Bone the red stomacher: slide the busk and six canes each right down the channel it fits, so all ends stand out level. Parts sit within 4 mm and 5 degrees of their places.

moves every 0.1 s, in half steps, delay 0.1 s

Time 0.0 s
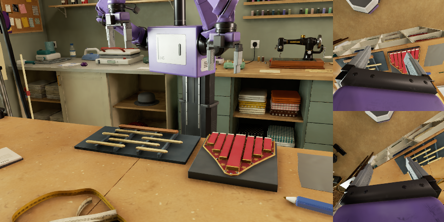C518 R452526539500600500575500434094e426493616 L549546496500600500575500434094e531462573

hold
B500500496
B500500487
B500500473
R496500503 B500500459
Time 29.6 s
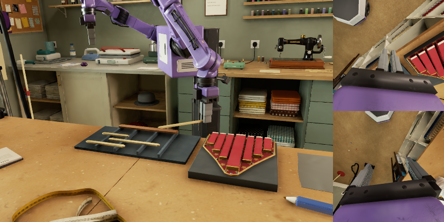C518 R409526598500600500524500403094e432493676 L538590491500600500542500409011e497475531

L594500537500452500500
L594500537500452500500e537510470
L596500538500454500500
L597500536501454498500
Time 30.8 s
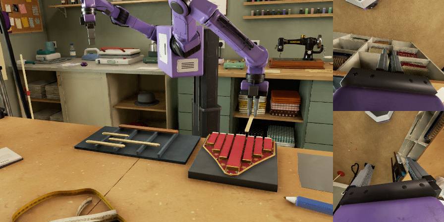C518 R409526598500600500524500403094e432493676 L582594507500600500594500465011e518486514

L495508476e491514491
L491502479e492506498
L493500484e496502500
Le497500501
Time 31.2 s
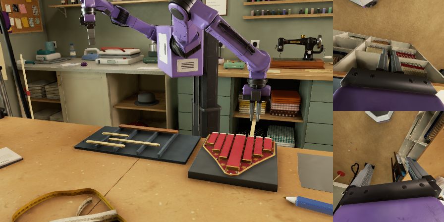C518 R409526598500600500524500403094e432493676 L582595503500600500594500467011e516488512

hold
hold
hold
L494500483
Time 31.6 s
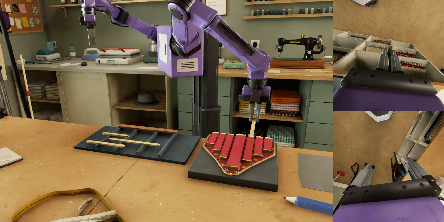C518 R409526598500600500524500403094e432493676 L582595502500600500594500467011e516488512

L486500460
L476500432
L470500414
L464500404
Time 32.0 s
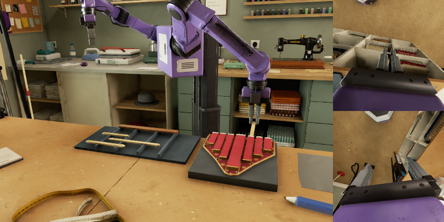C518 R409526598500600500524500403094e432493676 L578595492500600501594500467011e515489512

L464500402497500501500
L464500402e490520490
L464500404
L469500416
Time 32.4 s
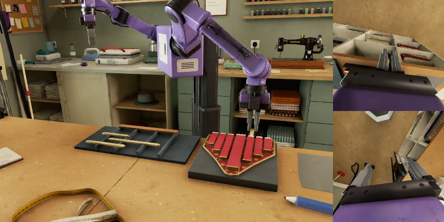C518 R409526598500600500524500403094e432493676 L572595475500600500594500467011e513492511

L476500432
L484500452
L488498468
hold
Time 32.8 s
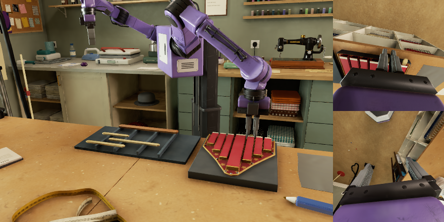C518 R409526598500600500524500403094e432493676 L569595465500600500594500467011e513495509

L498498495
hold
hold
L499500497500500500510
L499500497500500500504
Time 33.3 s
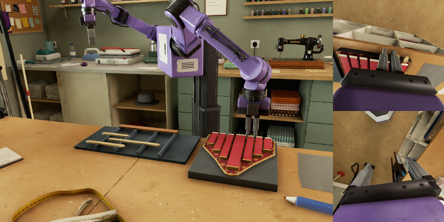C518 R409526598500600500524500403094e432493676 L569595465500600500594500467012e513495509

L500496500
L502476505
L500454509500504500500
L482450515500516500500
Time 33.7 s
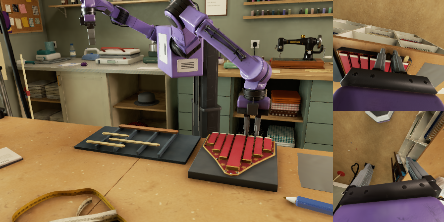C518 R409526598500600500524500403094e432493676 L568593465500600500594500467020e512493510

L462462518500530500500
L446480518500540500500
L438494516500544500521e461478524
L437500515502546501500
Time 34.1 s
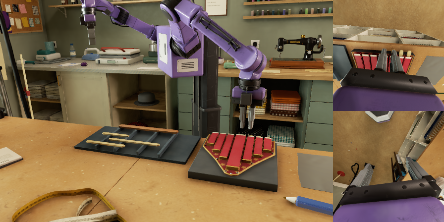C518 R409526599500600500524500403094e432493676 L562587468500600499587500451015e507488515

L437502515502546501500
L439502514500544500500
L440502517500544500500
L438502516500546500500
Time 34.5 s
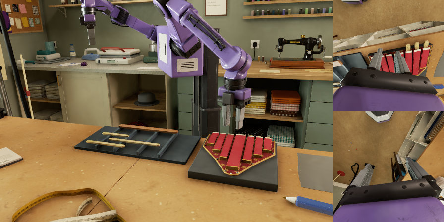C518 R409526598500600500524500403094e432493676 L551588470500600500570500429036e501484519

L438502516500546500500
L439502514500546500500e471488527
L439502514500544500500
L438502513502544501500
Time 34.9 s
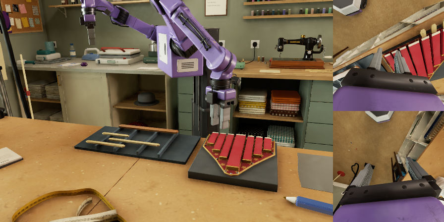C518 R409526598500600500524500403094e432493676 L540588472500600499548499412036e496482524

L438500516502544501500
L438500516500546500500
L438502516500546500500
L438502516500546500500
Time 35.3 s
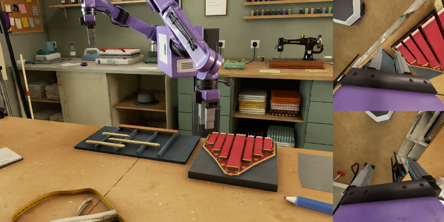C518 R409526598500600500524500403094e432493676 L530588475500600500522500403036e493479529

L439502514500544500500
L439502514500544500500e479492525
L439502514500546500500e479494525
L438502516502546501500e480494523
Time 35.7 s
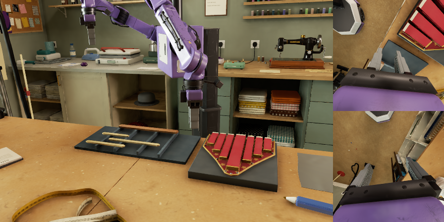C518 R409526598500600500524500403094e432493676 L519589477500600500495500400036e489477533

L441502515502544501500
L452502512500534500500
L464500507500526500500
L479500504
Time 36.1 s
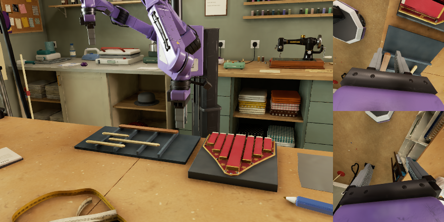C518 R409526598500600500524500403094e432493676 L509589480500600500471500404036e487476537

hold
hold
hold
L500514500
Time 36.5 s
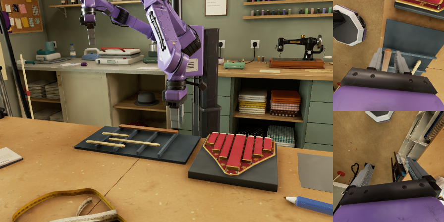C518 R409526598500600500524500403094e432493676 L507589480500600500467500406036e487476537

L500528500
L500536500
L500536500
L500524500
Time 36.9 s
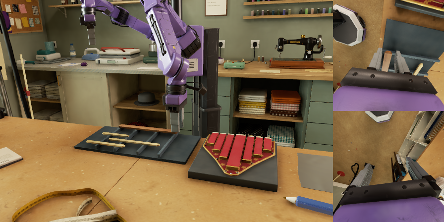C518 R409526598500600500524500403094e432493676 L507595480500600500467500406036e487478534

hold
hold
L499498502500500500464
hold
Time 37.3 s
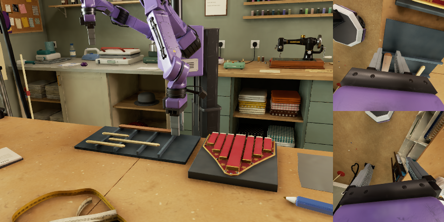C518 R409526598500600500524500403094e432493676 L507596480500600500467500406021e488479533

L500500500
hold
L500498500
L500484500
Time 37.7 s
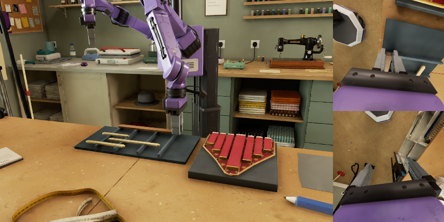C518 R409526598500600500524500403094e432493676 L507596480500600500467500406021e488479533

L500470500
L500462500
L501466503e495488520
L501476503e494492515
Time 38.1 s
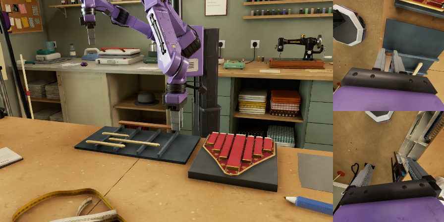C518 R409526598500600500524500403094e432493676 L507591480500600500467500406021e488476536

Le496498507
hold
hold
hold
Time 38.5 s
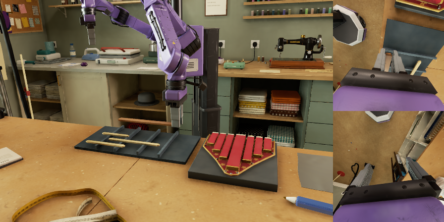C518 R409526598500600500524500403094e432493676 L507589480500600500467500406021e487476537

L514500508499492502500
L531500518499482502500
L551500531500470500500
L565498539500460500500
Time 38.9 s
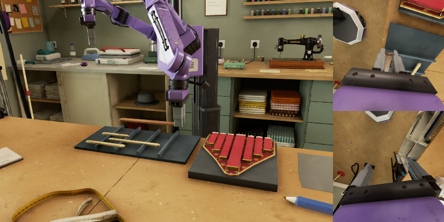C518 R409526598500600500524500403094e432493676 L512589482500600500476500403021e489475537

L574500544500454500500e512492502
L576500545500452500500
L576500545501452498500
L576500545501454498500
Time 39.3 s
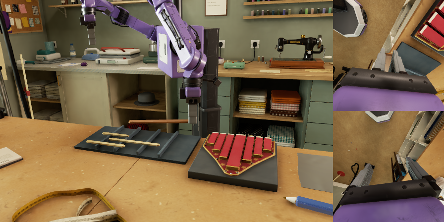C518 R409526598500600500524500403094e432493676 L525589490499600500504500400021e492473537

L577500546501454498500
L577500546500454500500e521496487
L577500546500452500500
L577498546500452500500
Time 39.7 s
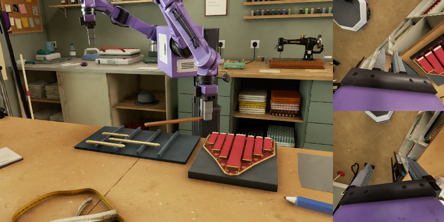C518 R409526598500600500524500403094e432493676 L538589498500600500531500405021e496472535

L577500546501452498500
L577500546501454498500
L577500546501454498500e530506475
L576500545500454500500e531508474
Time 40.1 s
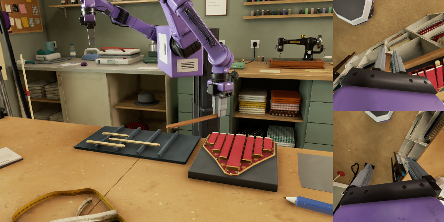C518 R409526598500600500524500403094e432493676 L552589506500600500557500418021e502472532

L576500545500452500500
L576500545500452500500
L577498546501452498500
L577500546501452498500e534524464
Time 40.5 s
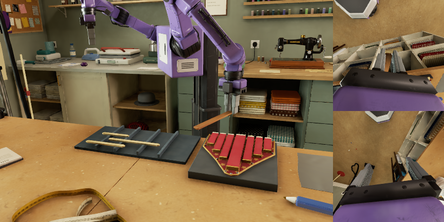C518 R409526598500600500524500403094e432493676 L565589514500600500578500438021e509474527

L576500545501454498500e529534457
L573504541500456500500e528544449
L558518528500464500500e530548450
L539534513500474500500e531542458
